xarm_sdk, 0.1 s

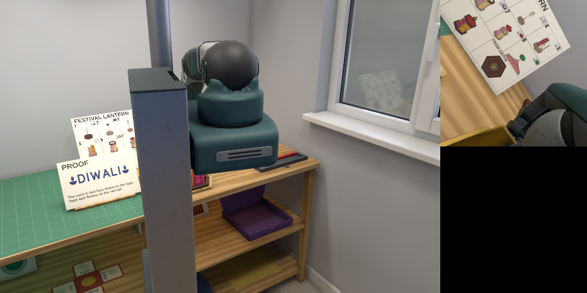R 67 749 161, 23 14 -96, -29 95 7, 0, tips 15 39 124, 21 53 125, 4 54 125. Base. Camera -141 -684 729, 23 90 -37, 97 -26 -1
arm.set_servo_cartesian([66.6, 748.9, 161.3, 176.1, 15.1, -163.9])
arm.set_gripper_position(0)
arm.move_thumb(15.2, 39.4, 124.1)
arm.move_index(21.0, 53.3, 125.2)
arm.move_middle(4.3, 53.6, 125.0)
base.move(0.0, 0.0, 0.0)

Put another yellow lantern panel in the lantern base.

arm.set_servo_cartesian([67.2, 748.4, 154.7, 176.0, 15.0, -163.9])
arm.move_thumb(17.0, 52.3, 119.1)
arm.move_index(20.2, 43.5, 121.3)
arm.move_middle(4.6, 47.9, 122.1)
